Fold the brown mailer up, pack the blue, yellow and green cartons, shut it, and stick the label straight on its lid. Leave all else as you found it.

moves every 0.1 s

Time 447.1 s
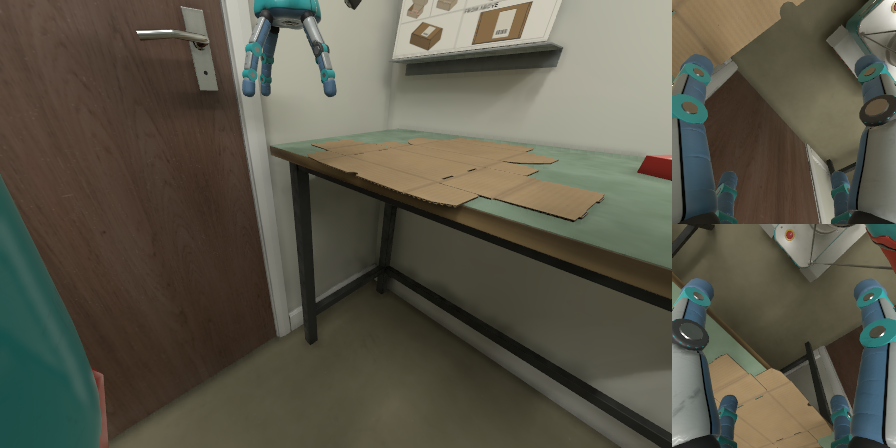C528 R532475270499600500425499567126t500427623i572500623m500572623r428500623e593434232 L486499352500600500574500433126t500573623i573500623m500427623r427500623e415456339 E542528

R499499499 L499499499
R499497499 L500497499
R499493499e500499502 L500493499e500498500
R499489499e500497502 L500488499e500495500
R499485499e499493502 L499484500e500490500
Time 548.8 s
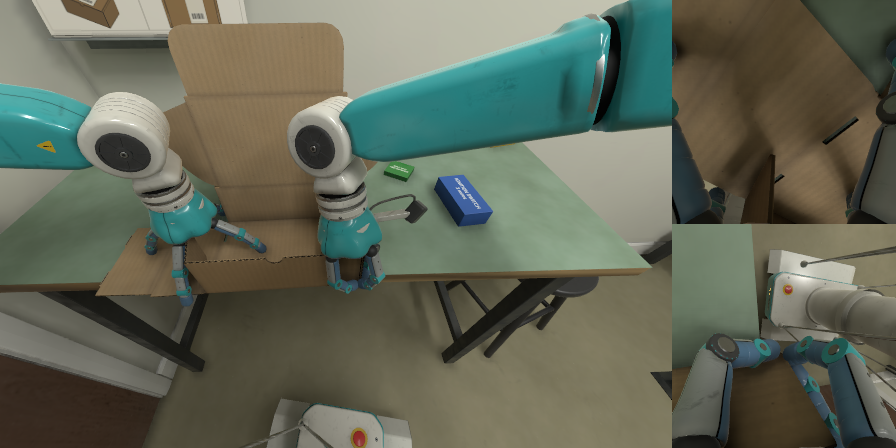C548 R509582296517595475431493428009t500486620i509500618m500509618r488500616e559502280 L448586310500600502498498600126t500588613i590500611m500412614r408500611e386507280 E508548

R502501501501500502500t500501499i499500499m500499499r500500501
R501497502502500504500t500499500i500500499m500501500r499500501
R500494502503501505500t500496500i503500500m500503500r496500500
R499492503503501505500t500489502i514500503m500514503r488500503
R498491503503500505500t500489503i519500505m500518505r484500505
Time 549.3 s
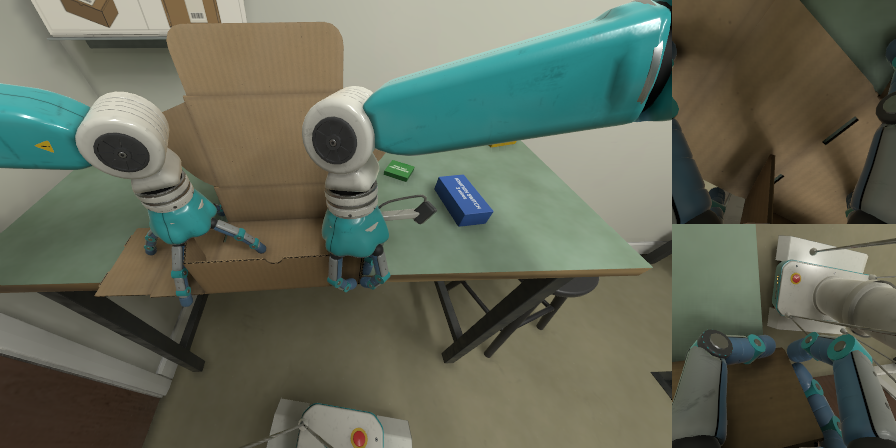C548 R509580296509598481431492428023t500479620i516500619m500516619r480500619e565501281 L448586310500600502498498600126t500588613i590500611m500412614r409500611e386507280 E508548

R498494502i515500505m500520505r484500505
Rt500496502i508500503m500509503r494500503
Rt500498501m500502501r501500501
hold
Rt500499500i501500500
Rr501500500
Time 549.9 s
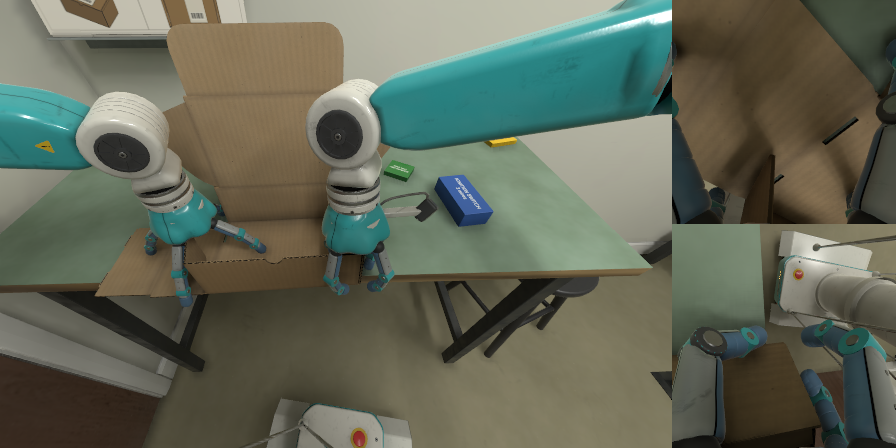C548 R509579297507598481432491427042t500473623i528500623m500528623r473500623e567500282 L448586310500600502498498600126t500588613i590500611m500412614r408500611e386507280 E508548

hold
R499499500
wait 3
R499491500502500501500t500499500m500501500r499500500
R500480500503500502500t500498500i501500500r498500500
R500469500505499504500
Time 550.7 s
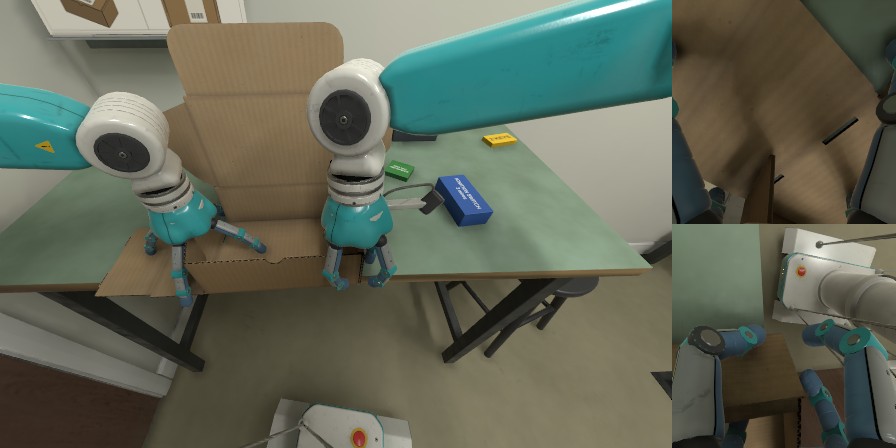C548 R508573297505599485432492427043t500471623i528500623m500528623r472500623e570498283 L448586310500600502498498600126t500588613i590500611m500412614r408500611e386507280 E508548

R500462501506499504500m500501500e518477509
R499463507507499503500
R498469515507498502500m500499500
R498484525506499500500t500504499i495500498m500494498r505500498
R498499531504500500500t500503500i498500500m500498500r503500500
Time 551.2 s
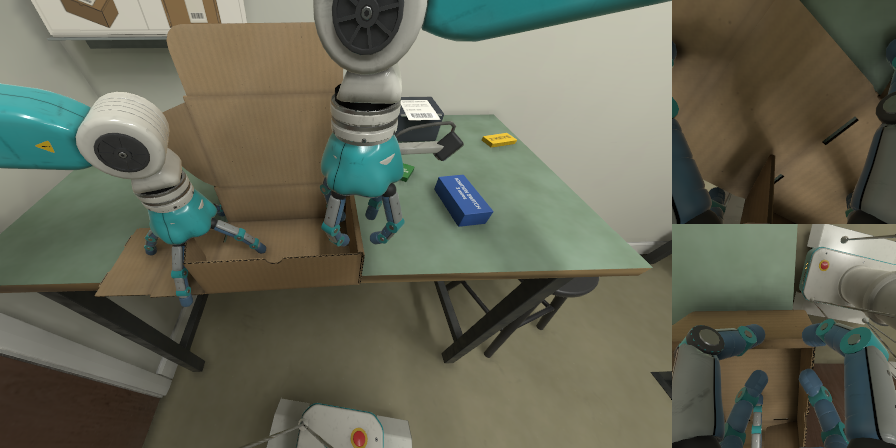C548 R508558303501600497434499425043t500471623i528500623m500528623r471500623e575487286 L448586310500600502498498600126t500588613i590500611m500412614r408500611e386507280 E508548

R498515524t500505499i493500498m500493498r507500498
R499527514t500501501i499500501m500499501r500500501
R499530506t500503499i496500499m500496499r504500499
R499526502501499500500t500509497i488500496m500488496r512500496
R500524500t500502501i500500501m500500501r501500501
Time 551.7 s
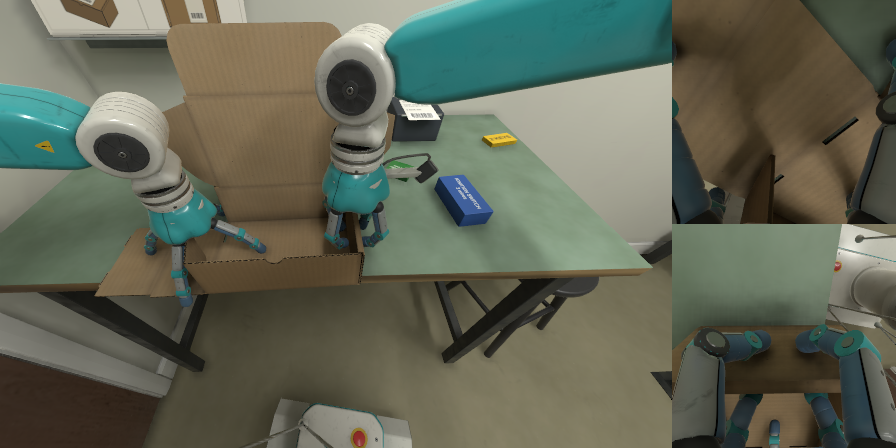C548 R507571310501600498434499425030t500477622i521500621m500521621r478500621e570494284 L448586310500600501498499600126t500588613i590500611m500412614r408500611e386507280 E508548

R500522500t500505499i492500498m500492498r507500498
R500518500t500510496i486500494m500485493r514500494
R500512500t500517491i477500487m500477487r522500488
R499506500t500511495i484500492m500485492r515500493
Rt500502500i493500498m500495499r502500500
Rt500497502i501500501m500502502r496500503
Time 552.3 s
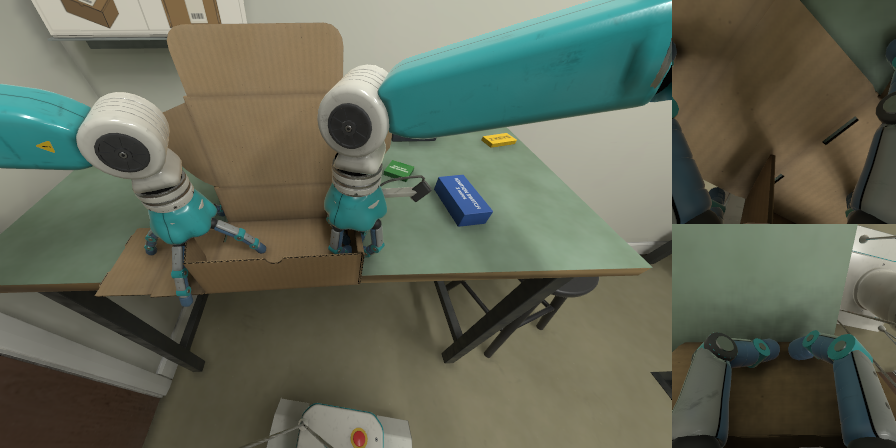C548 R508579310501600499434500425013t500486620i514500619m500512619r488500618e568499282 L448586310500600501498499600126t500588613i590500611m500412614r408500611e386507280 E508548

Rt500497502i501500502m500503503r494500503
Ri500500501m500502502r496500503
Rt500503499i494500498m500496498r504500498
Rt500506497i489500495m500490495r509500496
Rt500512494i482500490m500483490r517500491
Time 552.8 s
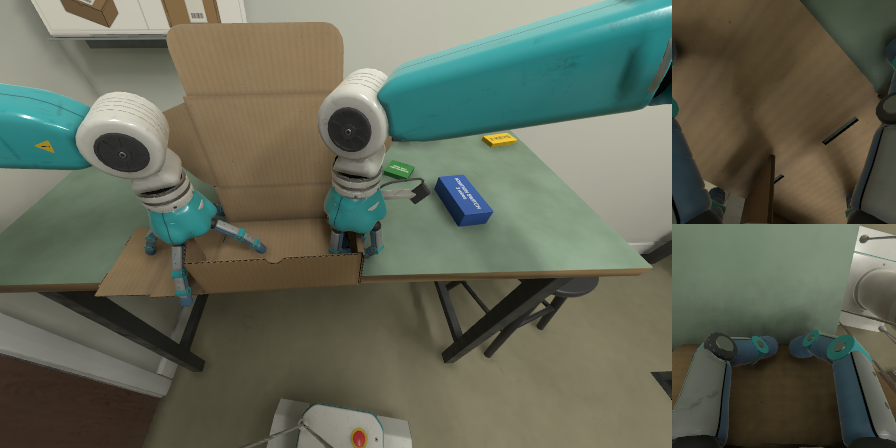C548 R508580310501600499434500425015t500484621i515500620m500513620r487500620e567499282 L448586310500600501498499600126t500588613i590500611m500412614r408500611e386507280 E508548

Rt500515491i478500485m500480486r518500488
Rt500517489i474500481m500476482r521500485
Rt500517489i473500480m500475481r522500484
Ri472500479m501475480
hold
Rm501474480
Rm501474480
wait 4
R499500501t500513492i477501484m501479485r517501489
R499502501t500510494i480501487m501482488r513501492
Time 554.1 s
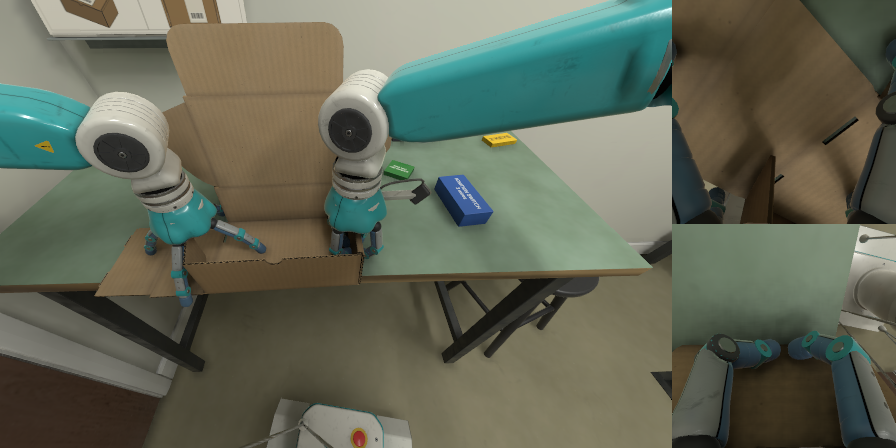C548 R508580310501600499434500425011t500487620i514500620m500511620r488500619e567499282 L448586310500600501498499600126t500588613i590500611m500412614r408500611e386507280 E508548

R499504501t500508495i483501489m502485490r510501494
R499507501t500507496i485501491m502487492r508501496
R500509500t500506497i486501492m502488493r506501497
R500510500i488500495m500490495r508500496
R500512500t500505497i489500495m500491495r507500496
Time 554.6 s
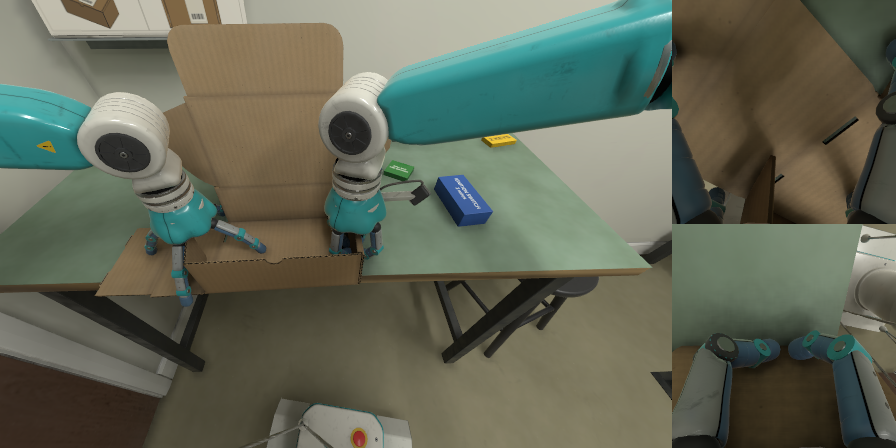C548 R508581311501600499434500425012t500486620i514500619m500512619r488500619e567500282 L448586310500600501498499600126t500588613i590500611m500412614r408500611e386507280 E508548

R500514500t500504498i490500496m500492496r506500497
R500515500
R500514500t500504499m500493497
R500512499i491500496r504500499
R500513499
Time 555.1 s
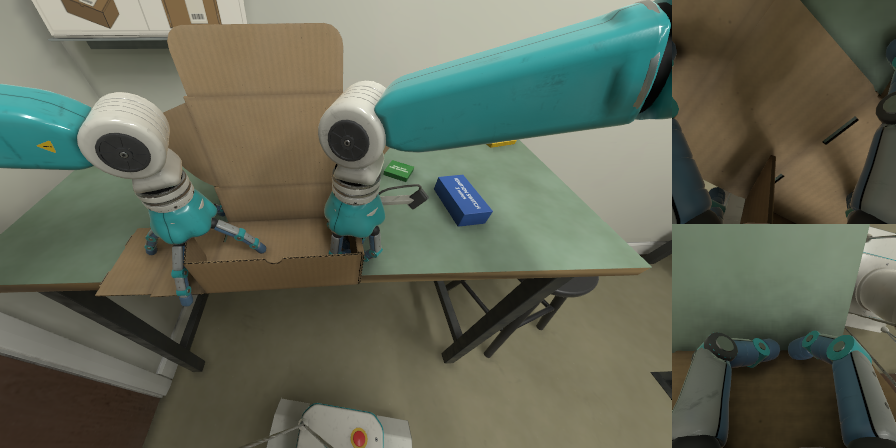C548 R508582311501600499434500425011t500486620i514500619m500510617r489500617e566501282 L448586310500600501498499600126t500588613i590500611m500412614r409500611e386507280 E508548

hold
Rm500495499
hold
hold
R500513499
R500514499
R501515499
R501516499
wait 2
L498508493
R501515499 L497503493
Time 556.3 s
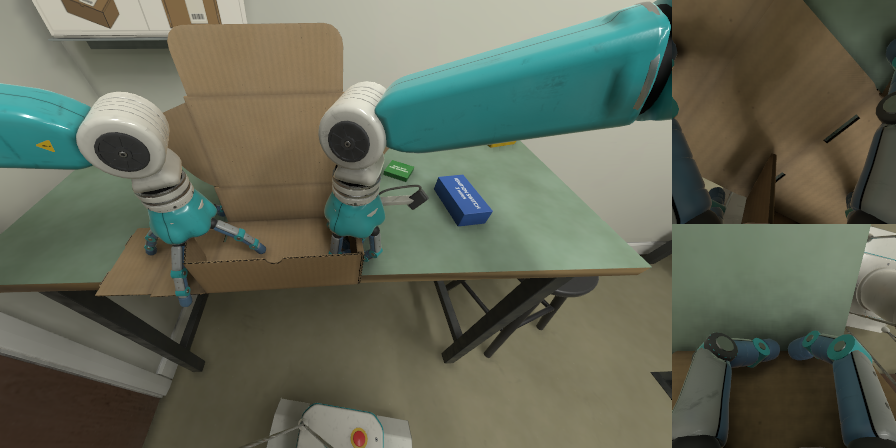C548 R508582311501600500434500425011t500486619i514500619m500511617r489500617e566501282 L448586309500600501499499600126t500588613i590500612m500412614r409500611e386507280 E508548

R501514499 L496495494
R501513499 L492487497499500500500t500498501i495500503m500503501r506500503
R501512499 L482485501500497499500t500499500i499500501m500500499r502500502
R501511499 L471488502499493497500t500499501i499500501m500501501
R501510499 L461493502499491496500m500499499
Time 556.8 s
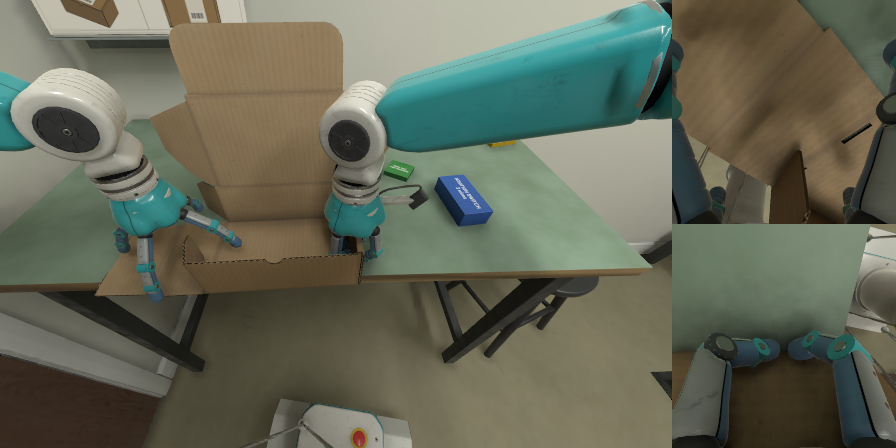C548 R508582311501600499434500425011t500486619i514500619m500511617r489500617e567501281 L438580308503600499492501600126t500587614i588500614m500413614r412500614e378502277 E508548

L456496503500489496500t500501500i501500500m500499500
L456497506500489495500t500501499m500499499
L457498509499490494500t500504497i503500498m500496498r497500498
L460499513499491493500m500497498
L465499517500493493500i502500498m500497498
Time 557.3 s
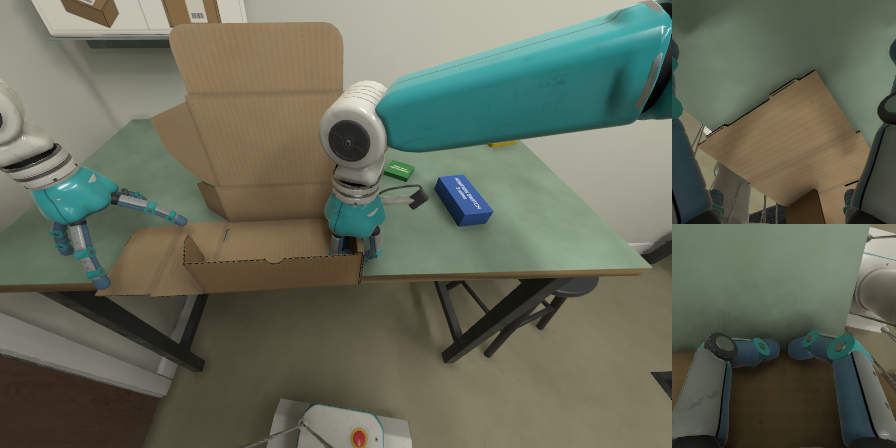C548 R508582311501600499434500425011t500486620i514500619m500511617r489500617e567501281 L415579313514599500474504596126t500590612i590500612m500410612r410500612e366492266 E508548

L476500522500496495500t500503497i504500497m500496497r496500497
L486500526t500504496i505500496m500495496r495500496
L492500529500501499500t500504496i505500496m500495496r495500496
L495500528t500504497i504500497m500496497r496500497
L497501523501501500500t500503498i504500497m500495497r496500497
